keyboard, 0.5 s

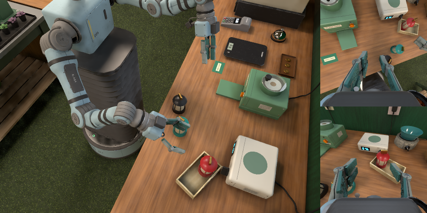R 81 740 356, 85 51 -15, -17 -1 -99, 86. L 189 639 665, 15 91 -37, -61 -21 -77, 32. Camera 1752, 0 83 56, 100 0 0

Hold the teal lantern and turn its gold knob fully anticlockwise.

R> a44 f31 w92 q11 l1
